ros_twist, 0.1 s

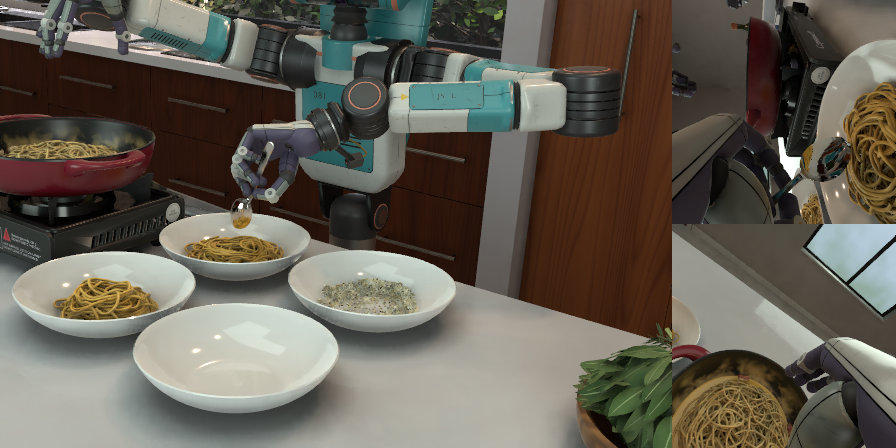R 558 -130 307, 0 0 -100, 99 -17 0, 93, tips 15 -10 122, 21 103 119, 4 105 123, -13 105 119, -28 101 98. L 512 141 125, 72 0 -69, -18 97 -18, 0, tips 18 -32 105, 20 -49 107, 6 -31 90, -9 -33 100, -18 -32 71. Camera 1415 919 490, -78 -53 -32, -58 82 5

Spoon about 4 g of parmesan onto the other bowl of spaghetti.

right_twist: {linear: {x: 0.007, y: -0.009, z: 0.000}, angular: {x: 0.00, y: 0.00, z: -0.01}}
right_gripper: {position: 0.093}
right_thumb: {thumb_x: 0.000, thumb_y: 0.000, thumb_z: 0.000}
right_index: {index_x: 0.000, index_y: 0.000, index_z: 0.000}
right_middle: {middle_x: 0.000, middle_y: 0.000, middle_z: 0.000}
right_ring: {ring_x: 0.000, ring_y: 0.000, ring_z: 0.000}
right_little: {little_x: 0.000, little_y: 0.000, little_z: 0.000}
left_twist: {linear: {x: 0.028, y: 0.161, z: 0.019}, angular: {x: 0.03, y: 0.35, z: 0.08}}
left_gripper: {position: 0.000}
left_thumb: {thumb_x: 0.000, thumb_y: 0.000, thumb_z: 0.000}
left_index: {index_x: 0.000, index_y: 0.000, index_z: 0.000}
left_middle: {middle_x: 0.000, middle_y: 0.000, middle_z: 0.000}
left_ring: {ring_x: 0.000, ring_y: 0.000, ring_z: 0.000}
left_little: {little_x: 0.000, little_y: 0.000, little_z: 0.000}
